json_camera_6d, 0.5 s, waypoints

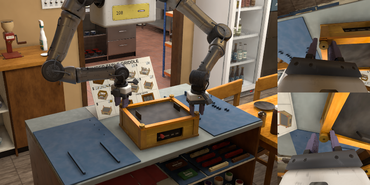R -88 58 1718, 1 92 39, 82 22 -54, 36. L 281 93 1630, 0 92 38, -99 7 -16, 36. Base. Camera 846, 0 -92 -38
{"right": {"position": [-0.088, 0.058, 1.718], "rotation": [0.579, -0.319, 0.751, 0.816, 0.218, -0.536], "gripper": 0.036}, "left": {"position": [0.281, 0.093, 1.630], "rotation": [0.172, 0.376, -0.910, -0.985, 0.066, -0.159], "gripper": 0.036}, "base": [0.000, 0.000, 0.000]}

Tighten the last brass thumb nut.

{"right": {"position": [-0.088, 0.058, 1.718], "rotation": [0.063, -0.382, 0.922, 0.998, 0.020, -0.059], "gripper": 0.036}, "left": {"position": [0.281, 0.093, 1.630], "rotation": [0.704, 0.265, -0.658, -0.710, 0.276, -0.648], "gripper": 0.036}, "base": [0.000, 0.000, -0.001]}
